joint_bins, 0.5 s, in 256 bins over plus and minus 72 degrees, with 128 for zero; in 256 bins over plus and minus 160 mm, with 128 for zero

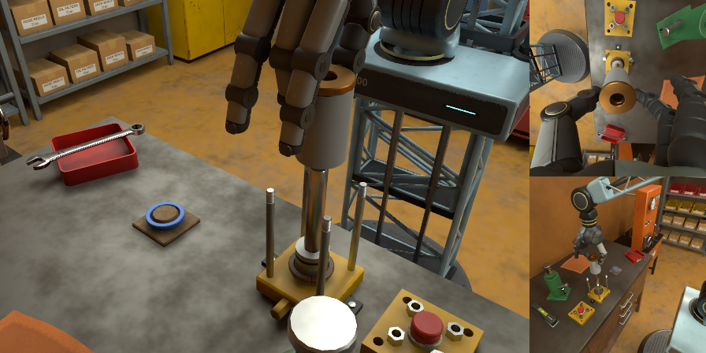R joints 3 11 17 103 -3 66 16, 621 118 1190, 0 1 -100, 100 -2 0, 49, tips 0 -38 176, 30 95 176, 0 34 178, -30 95 176. Torso joints 490. Base. Camera 1010 342 1398, -65 -49 -58, -61 79 0

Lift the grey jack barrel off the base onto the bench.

128 130 128 123 127 131 127 57 128 128 128 128 128 128 128 128 128 128 128 128 128 128 128 128
